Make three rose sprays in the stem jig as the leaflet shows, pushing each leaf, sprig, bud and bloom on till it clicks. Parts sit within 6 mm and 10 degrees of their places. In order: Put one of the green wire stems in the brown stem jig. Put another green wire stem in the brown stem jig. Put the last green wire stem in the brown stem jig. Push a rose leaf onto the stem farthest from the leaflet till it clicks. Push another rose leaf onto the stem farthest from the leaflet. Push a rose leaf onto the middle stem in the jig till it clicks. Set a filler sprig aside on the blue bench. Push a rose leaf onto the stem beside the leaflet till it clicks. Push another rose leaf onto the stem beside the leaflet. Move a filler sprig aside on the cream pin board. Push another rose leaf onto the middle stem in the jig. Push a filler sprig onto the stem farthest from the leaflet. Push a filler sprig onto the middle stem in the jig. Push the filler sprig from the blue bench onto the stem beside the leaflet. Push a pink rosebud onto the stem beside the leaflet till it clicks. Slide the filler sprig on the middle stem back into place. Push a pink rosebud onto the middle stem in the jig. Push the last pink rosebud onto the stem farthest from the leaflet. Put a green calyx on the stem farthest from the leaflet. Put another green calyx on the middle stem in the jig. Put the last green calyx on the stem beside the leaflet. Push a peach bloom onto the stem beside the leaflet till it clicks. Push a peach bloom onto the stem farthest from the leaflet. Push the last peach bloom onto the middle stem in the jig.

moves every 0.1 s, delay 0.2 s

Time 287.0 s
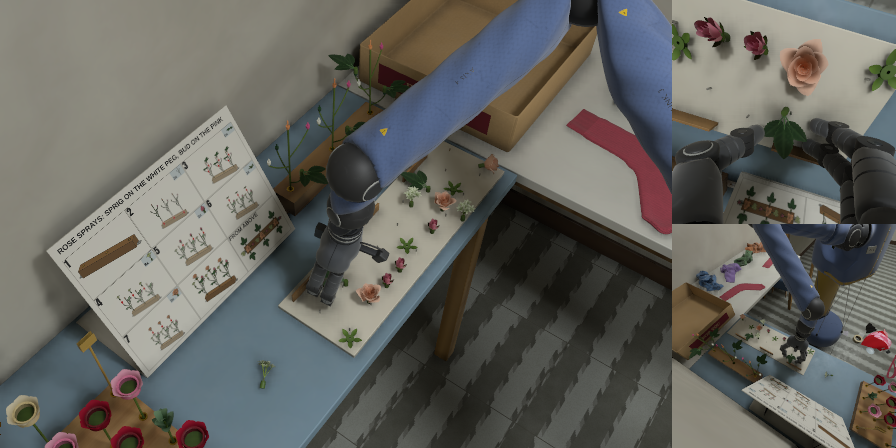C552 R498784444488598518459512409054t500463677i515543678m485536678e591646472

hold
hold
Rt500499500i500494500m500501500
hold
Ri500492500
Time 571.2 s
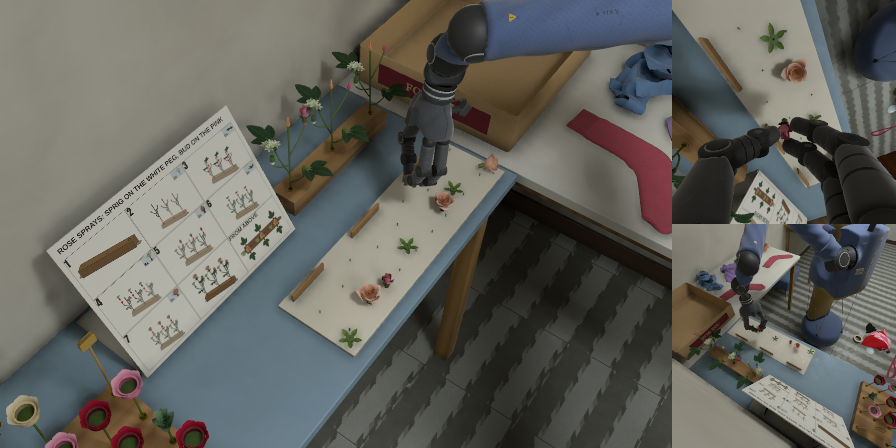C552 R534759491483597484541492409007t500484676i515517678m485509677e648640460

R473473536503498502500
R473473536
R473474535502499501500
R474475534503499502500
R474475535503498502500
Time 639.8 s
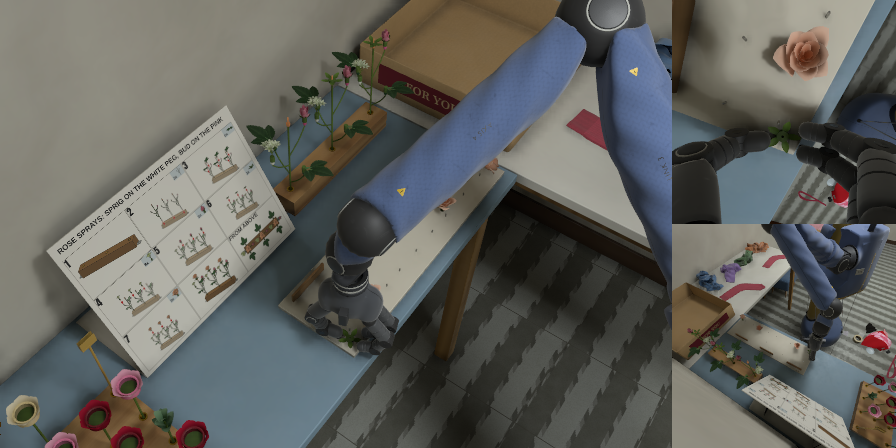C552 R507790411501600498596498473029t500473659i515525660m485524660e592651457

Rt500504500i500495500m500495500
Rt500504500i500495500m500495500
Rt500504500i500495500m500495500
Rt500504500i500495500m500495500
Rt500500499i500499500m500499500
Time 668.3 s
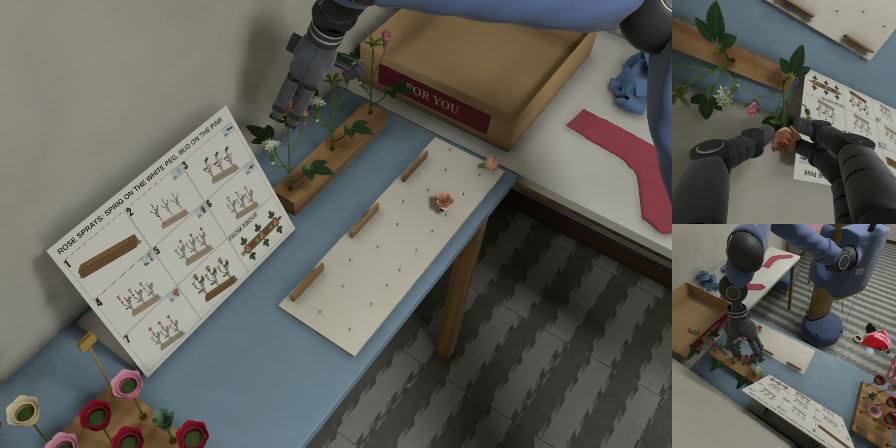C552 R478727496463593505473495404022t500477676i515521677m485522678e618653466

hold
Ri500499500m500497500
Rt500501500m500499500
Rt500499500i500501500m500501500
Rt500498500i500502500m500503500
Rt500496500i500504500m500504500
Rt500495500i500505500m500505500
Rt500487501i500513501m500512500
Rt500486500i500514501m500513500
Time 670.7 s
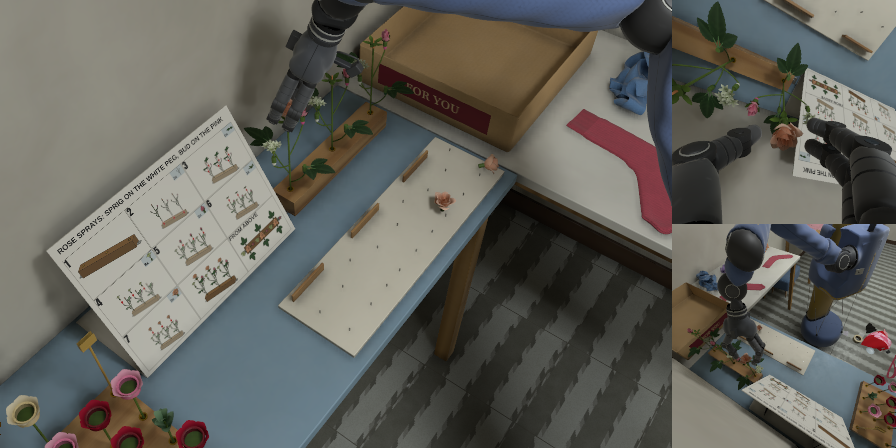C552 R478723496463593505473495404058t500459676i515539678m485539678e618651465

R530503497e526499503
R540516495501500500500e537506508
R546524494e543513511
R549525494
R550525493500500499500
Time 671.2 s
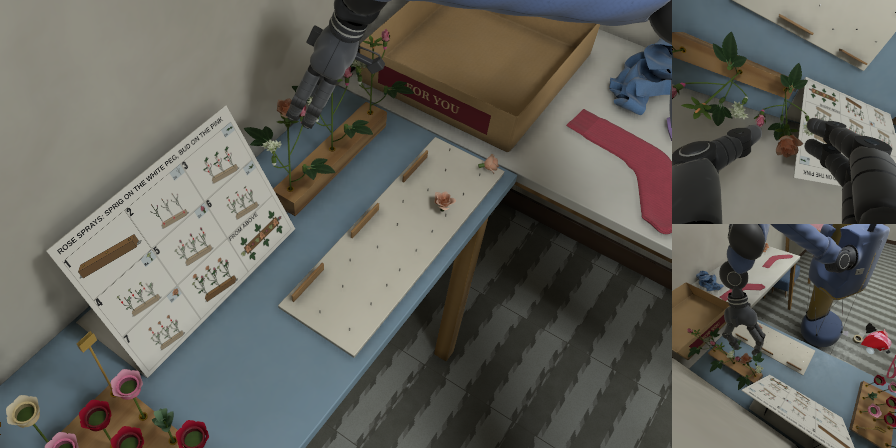C552 R491726495463593506473496404058t500459676i515539678m485539678e635651467

R549524493
R548524494
R547524494
R547525494500500498500
R547526493
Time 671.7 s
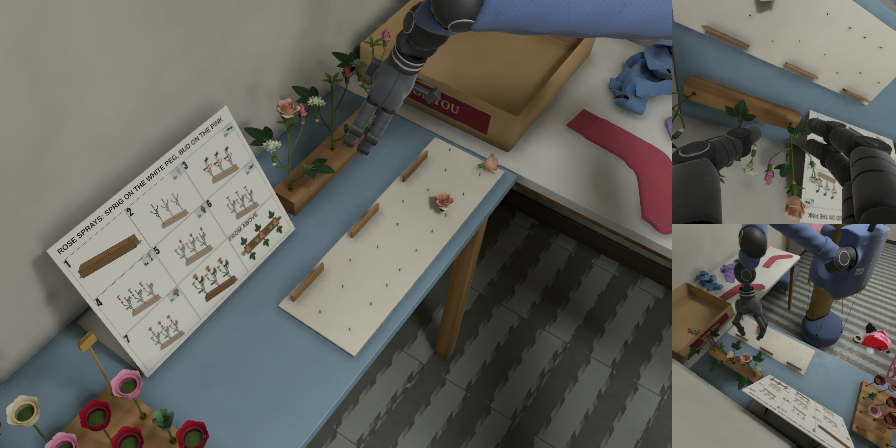C552 R519741493463593507473496404058t500459676i515539678m485539678e660658470

R545526494
R543526494501499499500
R542528494
R542530494
R541531494
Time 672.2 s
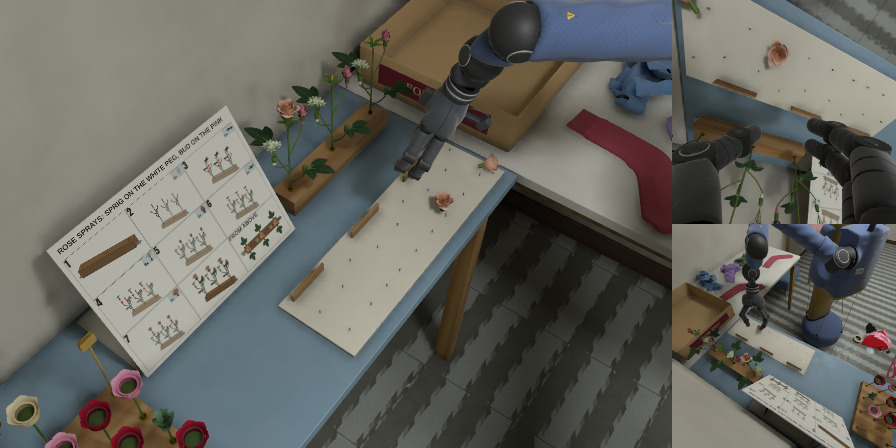C552 R543756491464593508473498404058t500459676i515539678m485539678e682663467

R538530494500500499500
R529524495
R520517496
R510508498
hold
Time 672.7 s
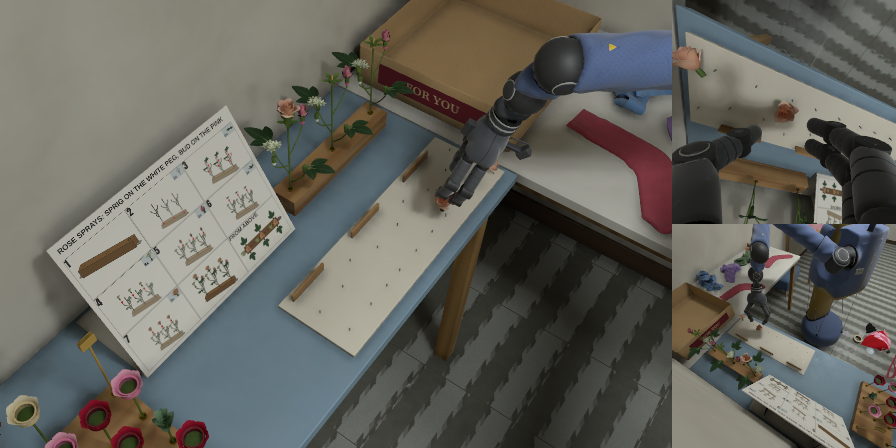C552 R559770489464593508473498404058t500459676i515539678m485539678e697668464

hold
hold
hold
hold
R499499498
R498500498
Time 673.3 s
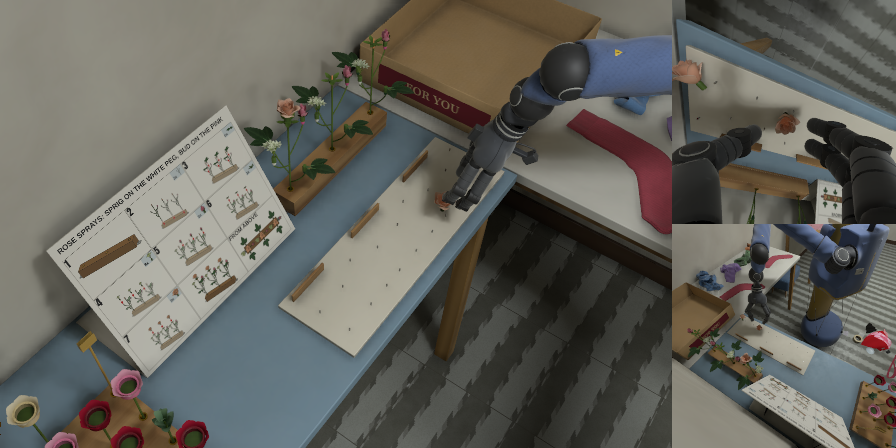C552 R561771489465593508473498404058t500459676i515539678m485539678e697668464

hold
R498499499
hold
hold
R496501499
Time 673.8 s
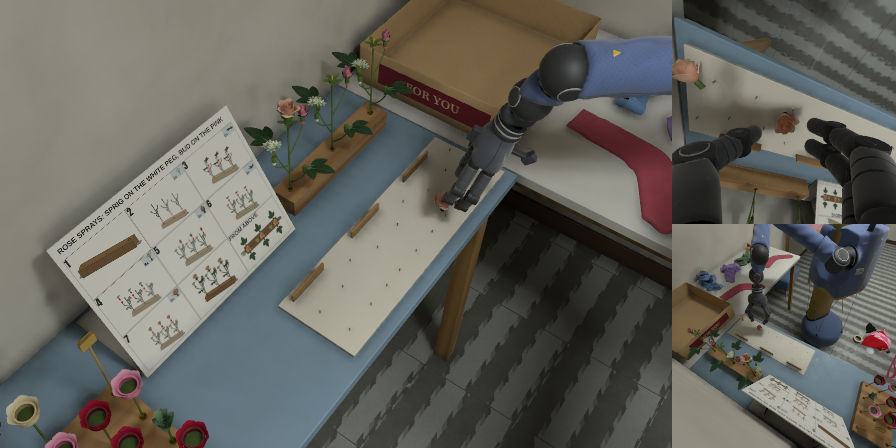C552 R560771489465593508473498404058t500459676i515539678m485539678e697668464

R492504500501501500500
R489510500
R488515499500501500500
R491518499
R496518500
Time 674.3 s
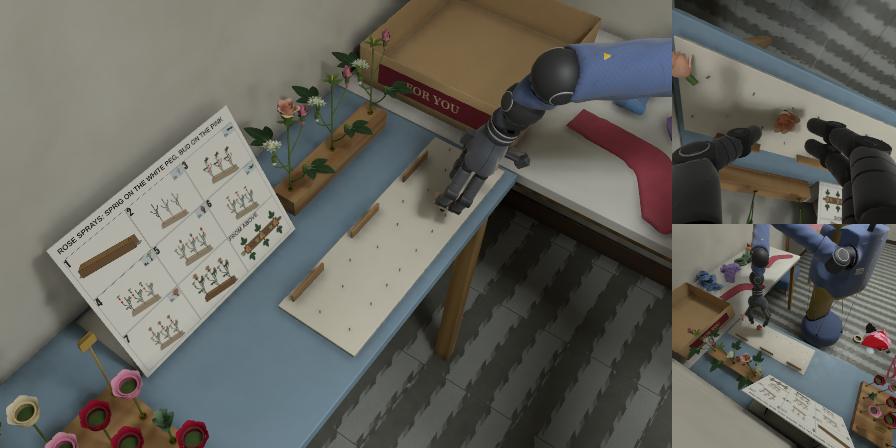C552 R556776489465593509472498404058t500459676i515539678m485539678e692670467

R499514499
R499508498
hold
hold
hold
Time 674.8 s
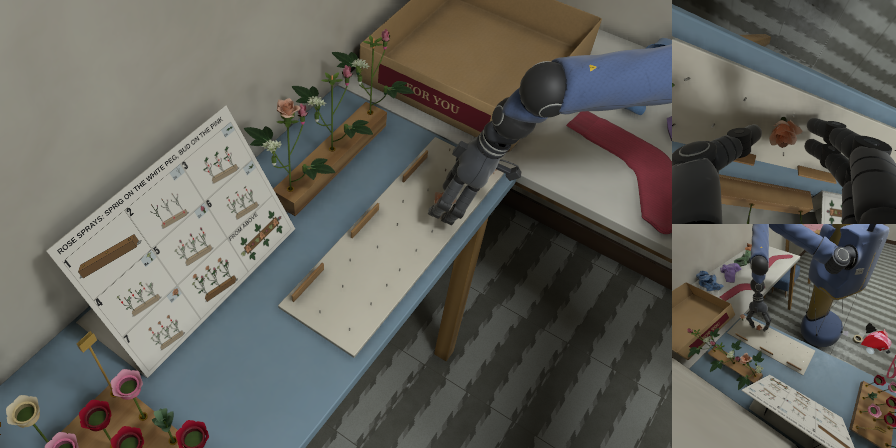C552 R555782489465593509472498404058t500459676i515539678m485539678e691673469

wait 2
R501499500t500508500i500491500m500492500
Rt500512500i500488500m500488500
Rt500512500i500488500m500488500
Rt500512500i500488500m500488500
Rt500501500i500499500m500499500
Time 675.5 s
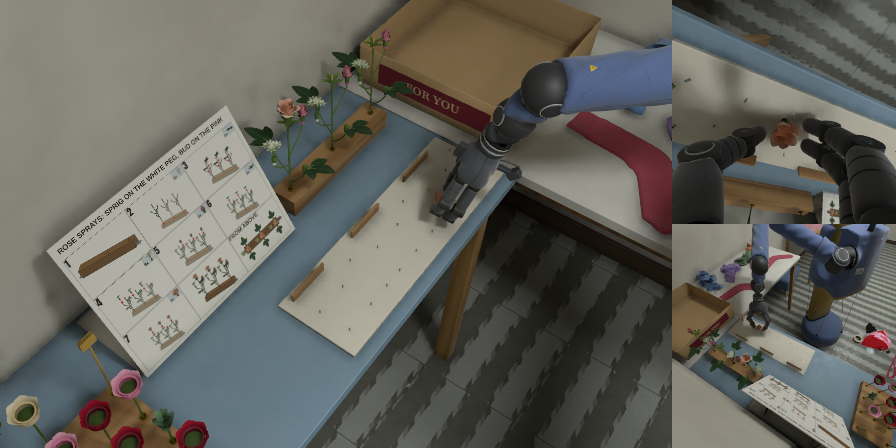C552 R556782489465593509472498404038t500469676i515529678m485530678e691673469

Rt500502499i500498499m500498499
R500499499
Rt500504499i500496499m500496499
hold
Ri500497500
hold
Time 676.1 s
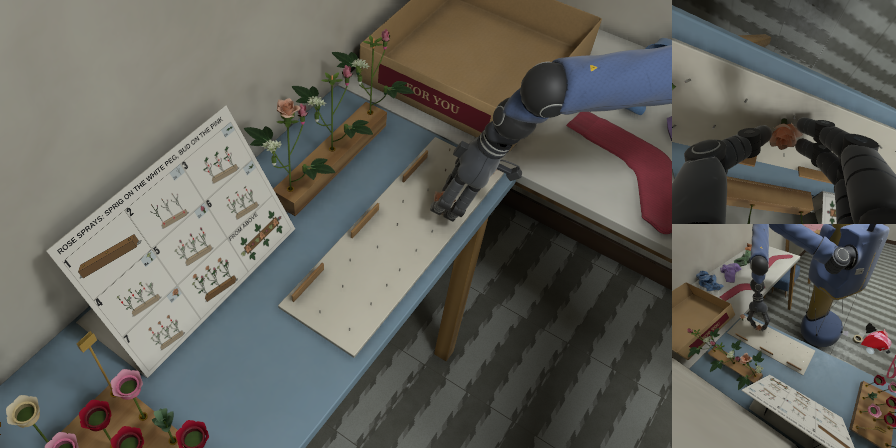C552 R556782489465593509472498404030t500473676i515525678m485526678e691673469

hold
hold
hold
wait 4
R500497499
R500495499
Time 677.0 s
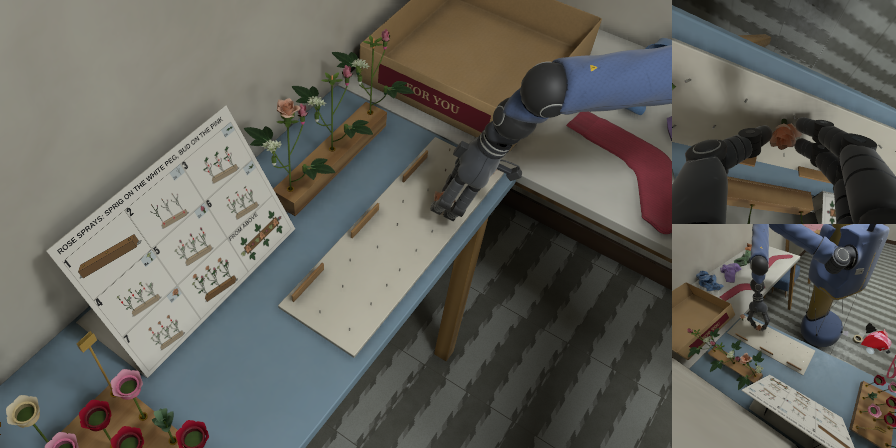C552 R556782489465593509472498404029t500473676i515524678m485525678e691673469

R500493499
R499490498
R499487499
R499485499
R499487499
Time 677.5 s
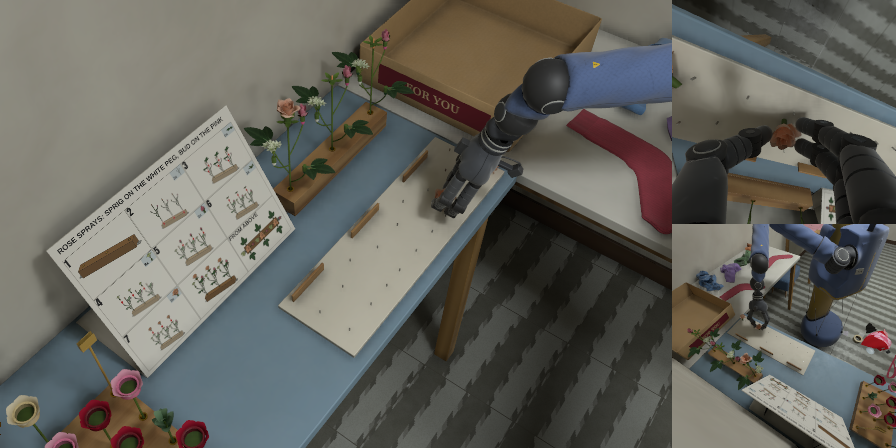C552 R556778489465593509472498404029t500473676i515524678m485525678e691671468

R500491499
R500494499
hold
hold
hold
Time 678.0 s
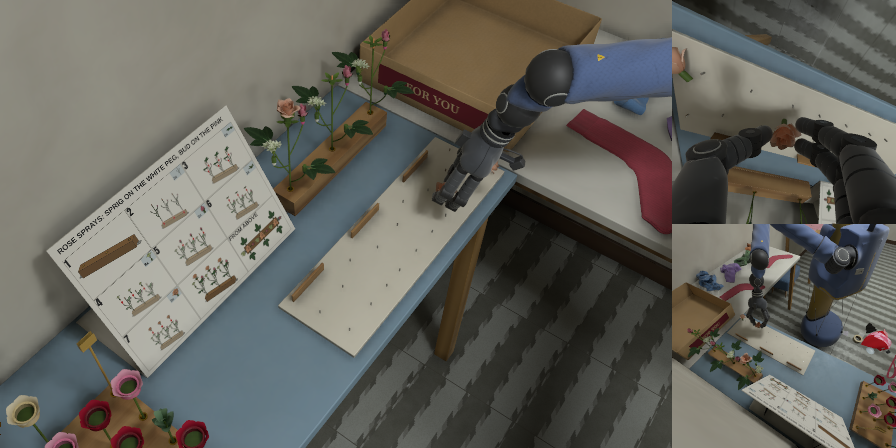C552 R556775489465593509472498404029t500474676i515524678m485525678e692669467

hold
R496492505
R492484512
R487473520499500500500e485495504
R484465526e481493504
R482460530499500500500
R482460531
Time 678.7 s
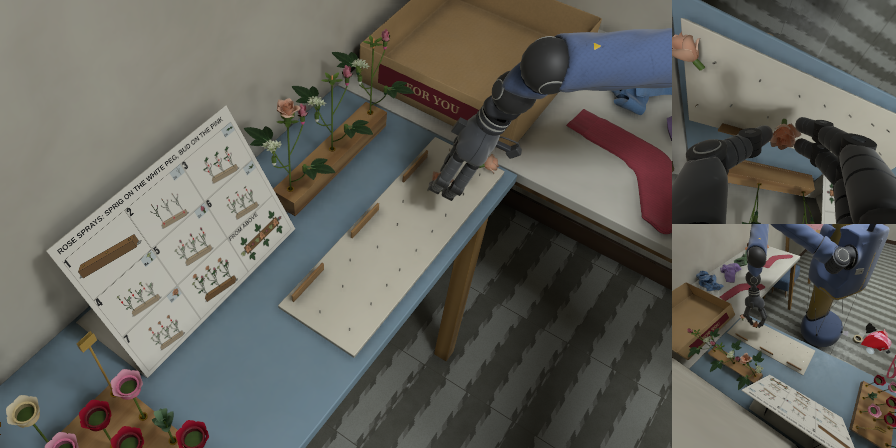C552 R552767496465593508472497404028t500474676i515524678m485525678e687666467

R482461531500500500500
R481461531499500500500
R480461531
R481462533
R480463534500500501500
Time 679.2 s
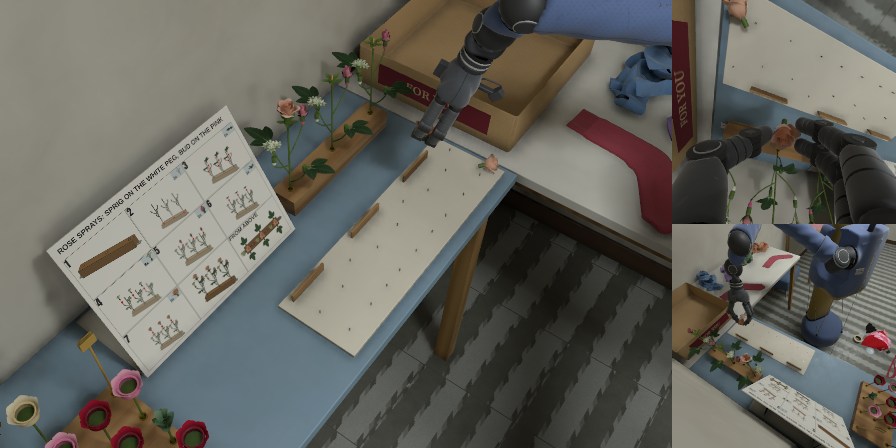C552 R542747512465594505472495404028t500474676i515524678m485525678e674658467

R480464535
R479466537500500500500
R478469537500500500500m500499500
R478473538500500501500
R478478538500500501500
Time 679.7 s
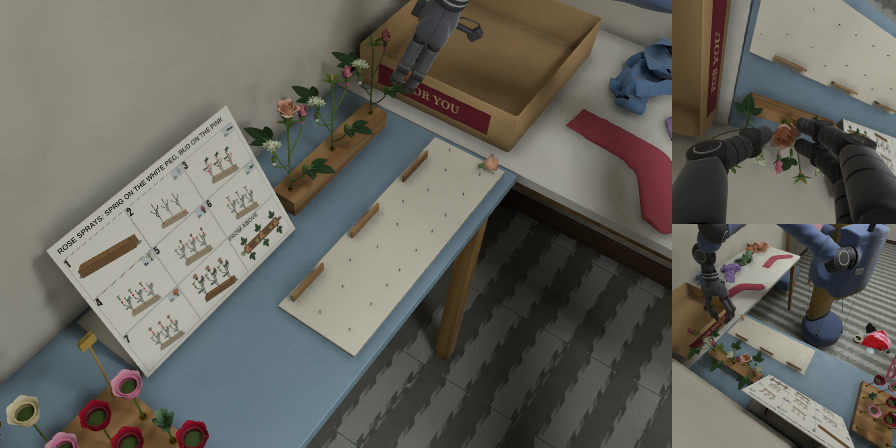C552 R530727534465594503473493404028t500474676i515524678m485525678e653650466

R478485540
R477491540500501500500e435514506
R482496532e444516506
R488500522e460513503
R496499511501500501500
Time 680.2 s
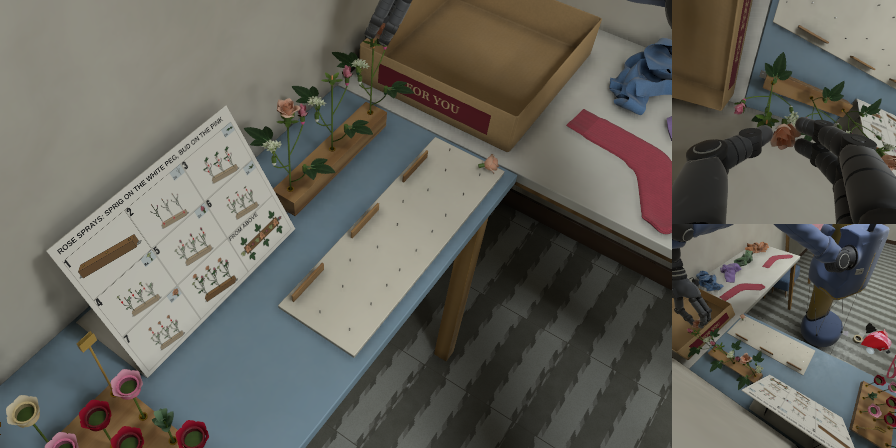C552 R519720552465594501473491404028t500474676i515524678m485525678e624650466

hold
R502497499
hold
hold
hold
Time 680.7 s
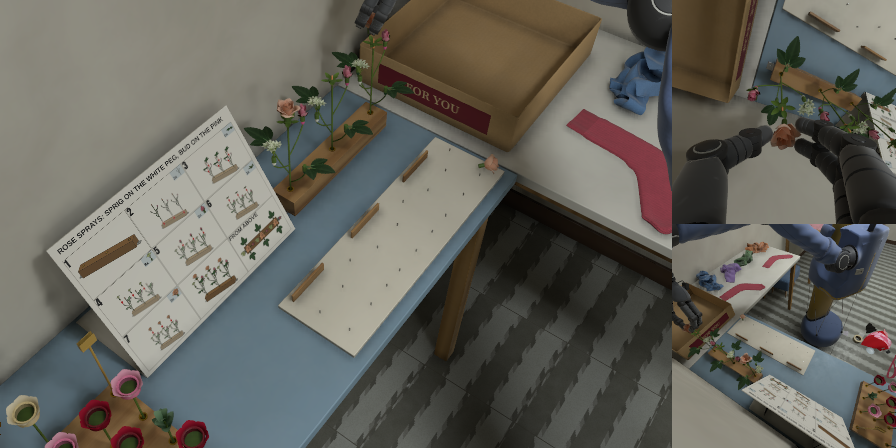C552 R516720556464593502473491404028t500474676i515524678m485525678e620651466

hold
R502498498
hold
hold
hold
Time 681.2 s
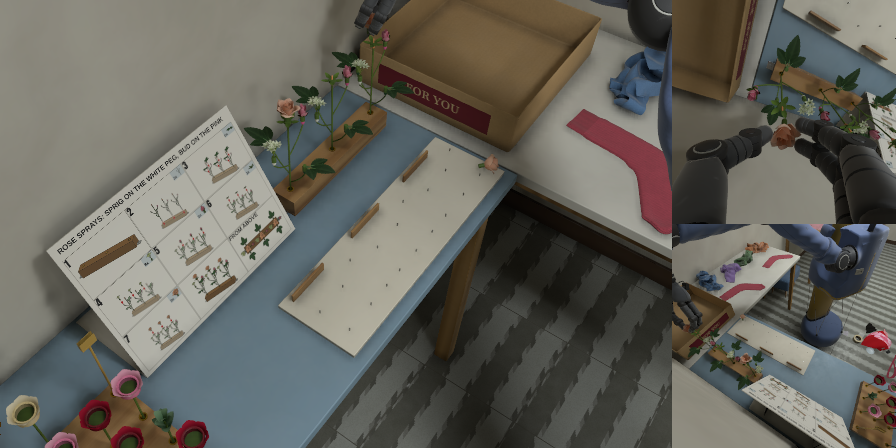C552 R516720556464593502473491404028t500474676i515524678m485525678e621651466

R504499498501500501500
R508499498
R510499498502500502500
R509500498502500502500
R506502497
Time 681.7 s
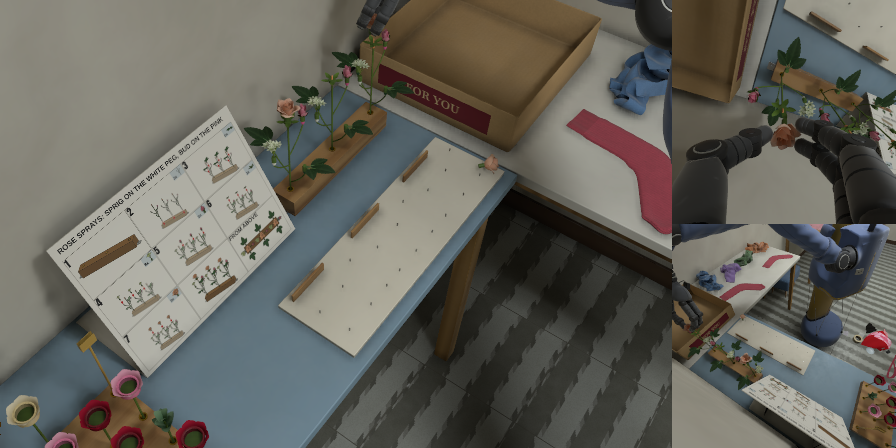C552 R518721556463593503473492404028t500474676i515524678m485525678e626652467

R502504498
R500505499
R500505499
R501504498
R501503498
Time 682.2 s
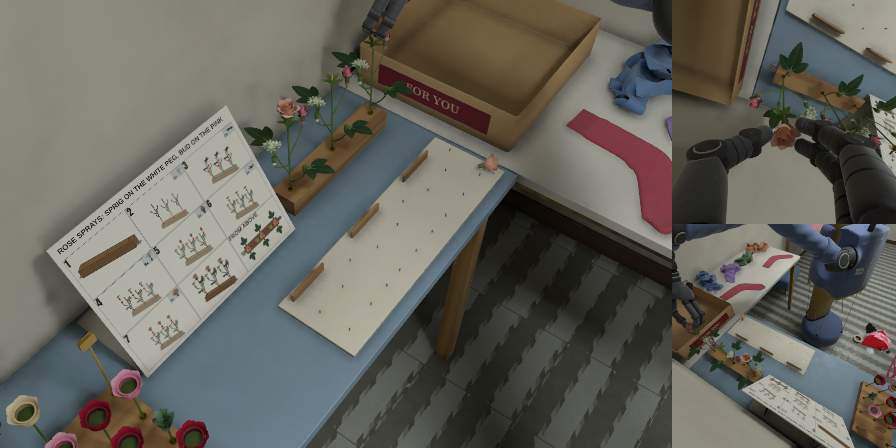C552 R520723556462592504473493404028t500474676i515524678m485525678e630653468

R501502498
Rm500498500
R501500499
hold
Rt500502500
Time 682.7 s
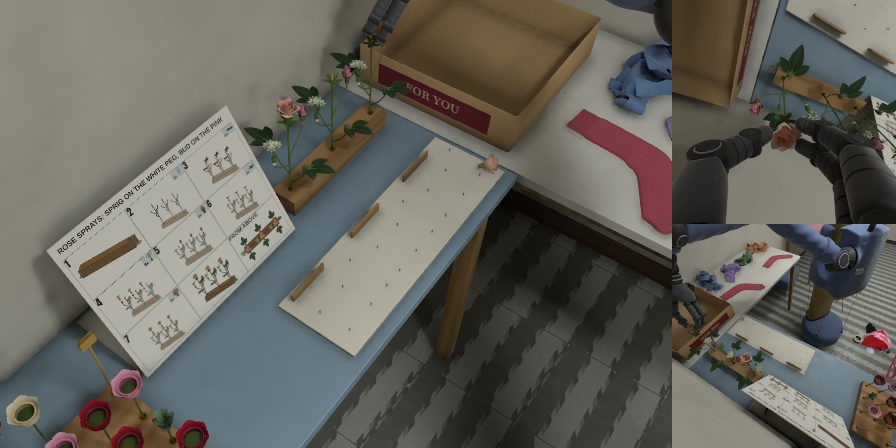C552 R520725556462592504473493404027t500474676i515524678m485524678e631654469

hold
hold
R500496499i500498500
R500493499
R501489498m500498499
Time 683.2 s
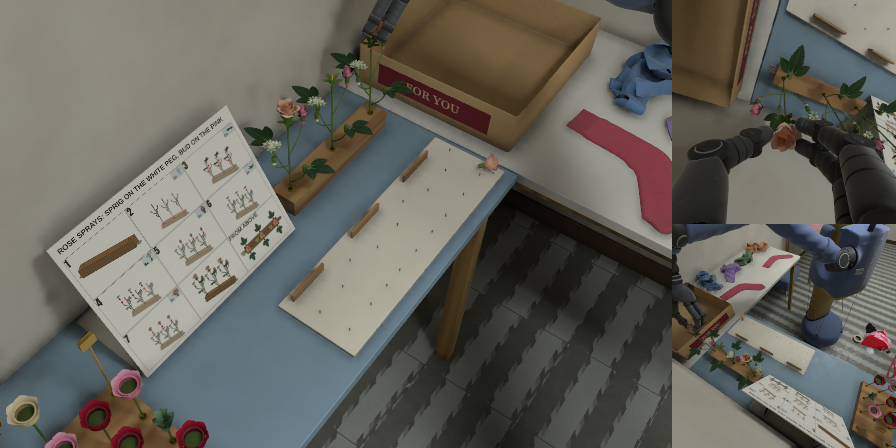C552 R520724556462592504473493404027t500475676i515524678m485524678e631654469

R501487498i500498499
R500487499
R500491499
R500495499
hold
